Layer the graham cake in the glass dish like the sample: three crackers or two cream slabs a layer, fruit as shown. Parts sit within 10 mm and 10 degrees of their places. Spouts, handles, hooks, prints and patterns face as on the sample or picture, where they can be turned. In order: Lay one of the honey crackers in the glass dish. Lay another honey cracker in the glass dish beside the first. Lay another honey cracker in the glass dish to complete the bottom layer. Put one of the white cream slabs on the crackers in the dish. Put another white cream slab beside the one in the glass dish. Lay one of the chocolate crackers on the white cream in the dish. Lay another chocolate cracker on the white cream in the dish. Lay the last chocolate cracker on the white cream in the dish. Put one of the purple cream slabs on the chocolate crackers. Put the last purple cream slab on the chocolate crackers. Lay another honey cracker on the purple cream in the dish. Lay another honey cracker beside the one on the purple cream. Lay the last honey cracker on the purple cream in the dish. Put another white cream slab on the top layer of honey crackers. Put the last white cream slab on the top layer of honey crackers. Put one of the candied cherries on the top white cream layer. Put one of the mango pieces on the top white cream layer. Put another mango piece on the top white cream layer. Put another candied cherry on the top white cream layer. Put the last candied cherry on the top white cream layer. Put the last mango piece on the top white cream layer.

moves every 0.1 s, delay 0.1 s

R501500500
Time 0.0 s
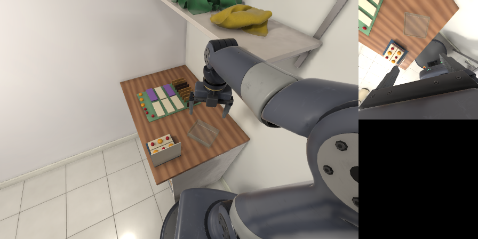C553 R529612338500600499599500485110e545527259 E509552

B498502499
B493509496
B485517493
R498499498 B478526490
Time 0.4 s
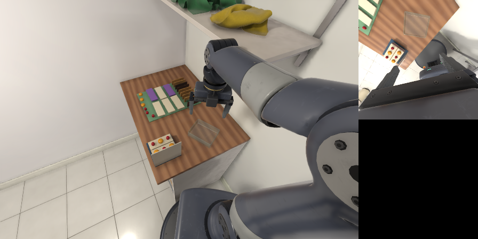C553 R529612338500600499599500485110e544527259 E509552

B472533487
B467539484
B462544482
B459548480
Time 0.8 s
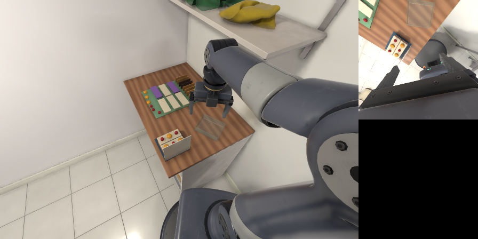C553 R529612338500600499599500485110e547527261 E509552

B459550480
B458551480
B459549480
B461546481
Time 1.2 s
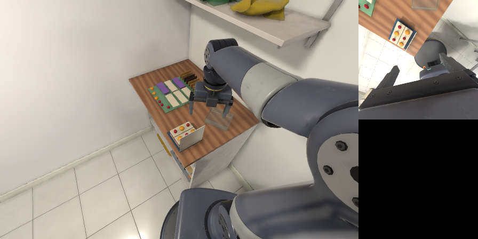C553 R529612338500600499599499485110e548527261 E509552

B464542483
B469537485
B475530487
B481523491
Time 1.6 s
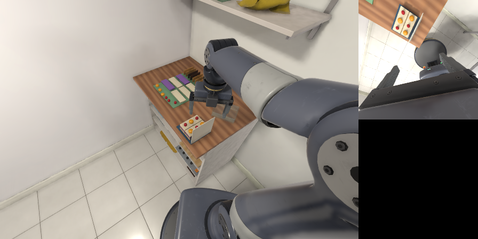C553 R529611338500600499599499485110e547527261 E509552

B488514495
B495506497
B500504497
B503509494
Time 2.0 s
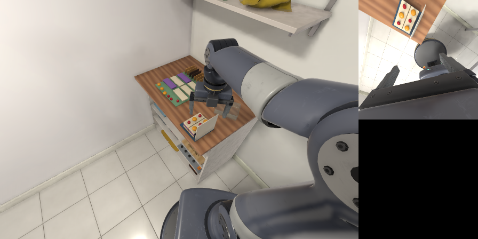C553 R529611338500600499599499485110e545527259 E509552

B505517489
B506524484
B508530479
B510536475
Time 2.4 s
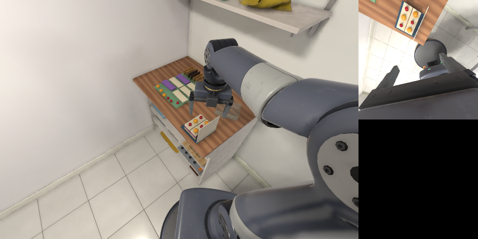C553 R529611338500600499599500485110e544527260 E509552

B511542471
B513547467
B515552464
B516556462
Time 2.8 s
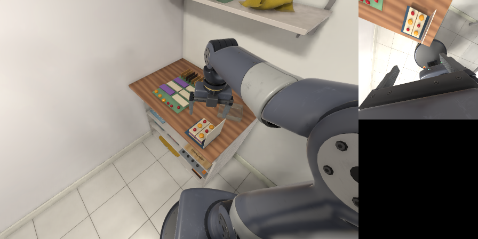C553 R529611338500600499599500485110e547527258 E509552

B517560459
B518563456
B519566454
B519567454
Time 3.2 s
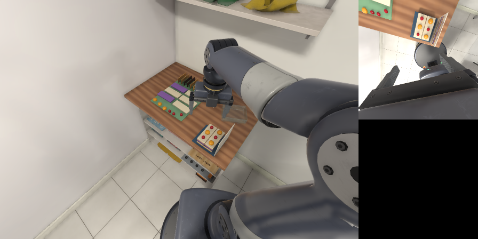C553 R529612338500600499599500485110e548527258 E509552

B520569453
B520569453
B520569452
B520567453
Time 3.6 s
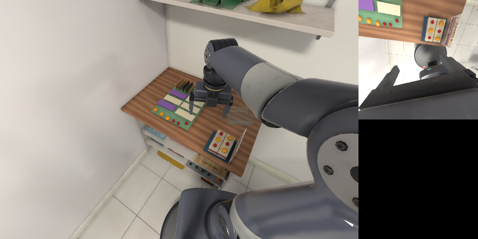C553 R529612338500600499599500485110e548527258 E509552

B519565455
B519563456
B518561458
B516557461
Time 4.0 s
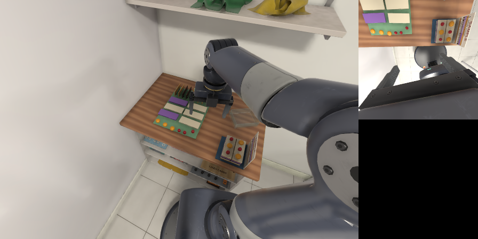C553 R529611338500600499599500485110e548527258 E509552

B514552464
B513548467
B512542471
B510537474
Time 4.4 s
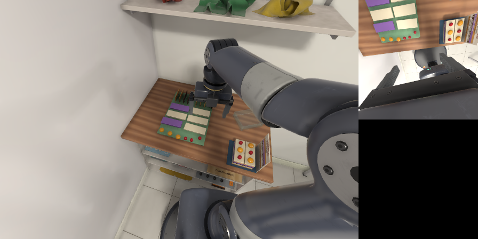C553 R529612338500600499599499485110e547527258 E509552

B508530479
B506524484
B505518488
B503511493
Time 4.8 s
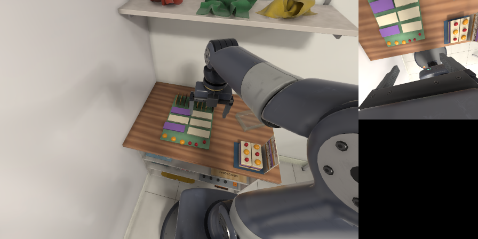C553 R529612338500600499599499485110e545527259 E509552

hold
hold
hold
hold
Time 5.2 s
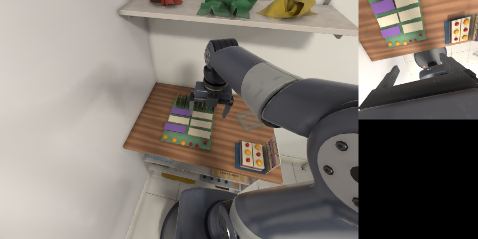C553 R529612338500600499599500485110e545527259 E509552

hold
E490499
E465496
E436493
E416491
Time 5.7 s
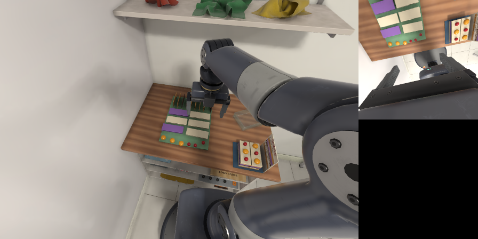C552 R524612339500600499599500490110e543527261 E506552

E419491
E442494
hold
hold
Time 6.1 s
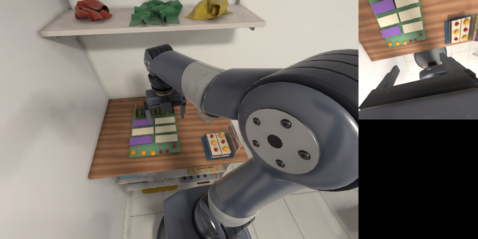C550 R488612340501600499597500523110e531528272 E487550

hold
hold
hold
hold
R496502514500500500460
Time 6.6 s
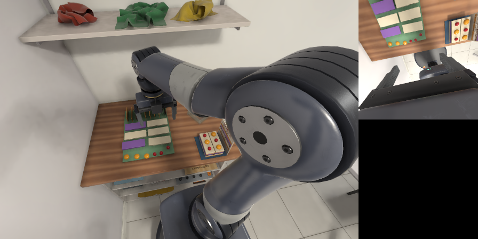C550 R483612339501600499596500527110e530528273 E484550

R489506529500500500460
R484517542501501500460
R482527548502502501460
R481533550503502501460
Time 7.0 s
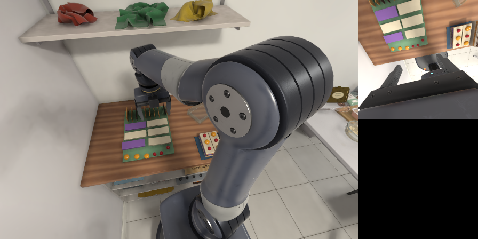C550 R479616350501600500597499526089e523530284 E484550

R480535552503501501460
R480535552503501501460
R481535551504502501460
R481536551504502501461
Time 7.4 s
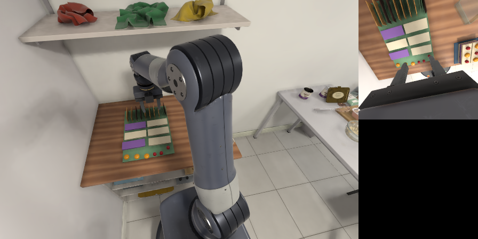C550 R470631372500600503597500524053e511538304 E484550

R481536552503502501500
R481535551503502501500
R482533548504502501500
R485527539
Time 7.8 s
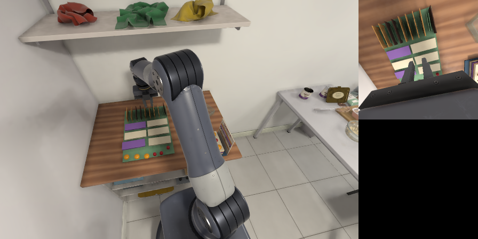C550 R460649397499600507598500521014e499557327 E484550

R489519528502501501500
R495508514
R499502504
hold
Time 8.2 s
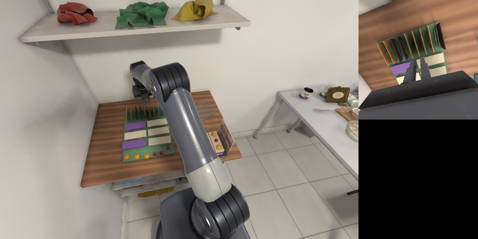C550 R456656407498600509598500519014e496565333 E484550

hold
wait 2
R502498499
hold
hold
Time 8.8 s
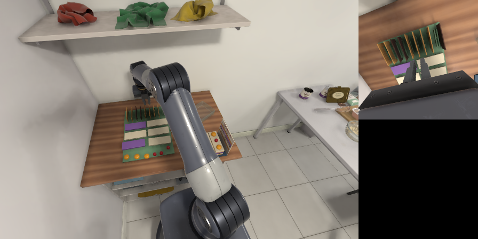C550 R456656407498600510598500519014e496565333 E484550

hold
R507505504
R514512509
R518519511501501500500
R518523511501502500500
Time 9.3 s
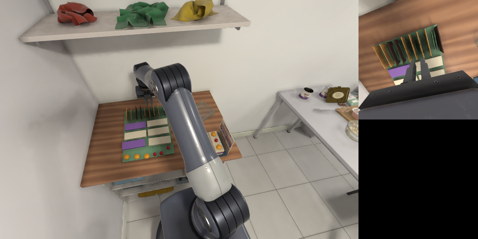C550 R460660410498599510598500519014e497566335 E484550

R518525511500502500500
R518526512500502500500
R515522510
R512516507500501501500
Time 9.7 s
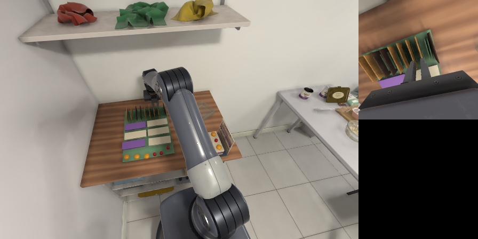C550 R468672415499599510599500516014e500573341 E484550

R507508504
hold
R501499499
hold
R501500499
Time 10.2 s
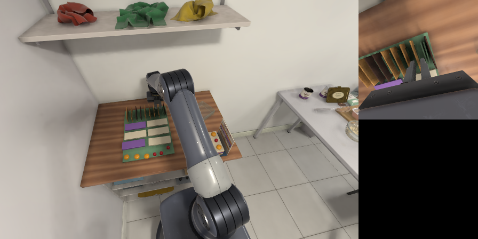C550 R470674417498599510599501516014e501575342 E484550

R500503498
R499507498501499499500
R499509498
R500509499
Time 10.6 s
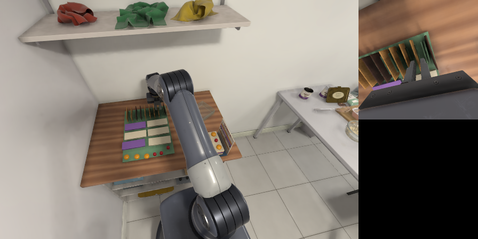C550 R469676416499599511599500516014e500575343 E484550

R501509499
R501508500
R501505499
R501501499
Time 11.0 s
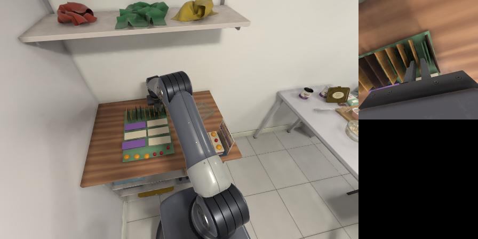C550 R469681416499599511599499516014e500577344 E484550

hold
R501499500500500500492
hold
R501499499
